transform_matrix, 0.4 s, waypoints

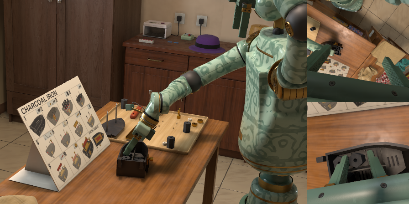R 557 38 851, 49 10 -86, -8 -98 -16, 39. L 243 228 1352, 4 0 -100, -1 100 -1, 110. Base. Camera 499 1715 1635, -1 -94 -33, -100 -1 6
right matrix: 0.866 -0.079 0.494 0.557 -0.146 -0.984 0.100 0.038 0.479 -0.158 -0.864 0.851; gripper: 0.039
left matrix: -0.999 -0.006 0.045 0.243 -0.006 1.000 -0.005 0.228 -0.045 -0.005 -0.999 1.352; gripper: 0.110
base: 0.000 0.000 0.000

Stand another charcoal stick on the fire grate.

right matrix: 0.865 -0.079 0.495 0.556 -0.146 -0.984 0.098 0.034 0.479 -0.157 -0.863 0.876
left matrix: -0.999 -0.006 0.045 0.242 -0.006 1.000 -0.005 0.228 -0.045 -0.005 -0.999 1.353
